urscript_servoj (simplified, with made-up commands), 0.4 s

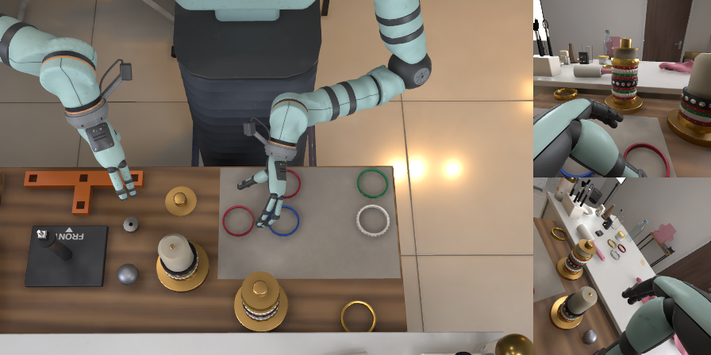R joints 82 84 -62 127 100 -76 70, 445 -207 312, 0 0 -100, 94 34 0, 81, tips 13 -10 103, 18 89 104, 3 90 105. L joints 21 26 -56 115 0 -73 137, 424 6 57, 37 -64 -67, -90 -44 -8, 81, tips 13 8 104, 18 -86 105, 4 -87 106. Torso joints 301. Base. Camera 848 33 1283, -37 0 -93, 1 100 0
right: servoj([1.4276, 1.4640, -1.0803, 2.2153, 1.7379, -1.3327, 1.2159])
right: rq_move(0)
right: set_thumb([0.013, -0.010, 0.103])
right: set_index([0.018, 0.089, 0.104])
right: set_middle([0.003, 0.090, 0.105])
left: servoj([0.3692, 0.4587, -0.9784, 2.0005, -0.0028, -1.2813, 2.3983])
left: rq_move(0)
left: set_thumb([0.013, 0.008, 0.104])
left: set_index([0.018, -0.086, 0.105])
left: set_middle([0.004, -0.087, 0.106])
set_torso([0.301])
set_base([0.000, 0.000, 0.0000])

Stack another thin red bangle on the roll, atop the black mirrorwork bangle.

right: servoj([1.4260, 1.4630, -1.0812, 2.2157, 1.7350, -1.3319, 1.2170])
left: servoj([0.4116, 0.3652, -1.0190, 1.8039, -0.1065, -1.1792, 2.4452])
left: set_middle([0.004, -0.088, 0.105])
set_base([0.000, 0.000, 0.0002])
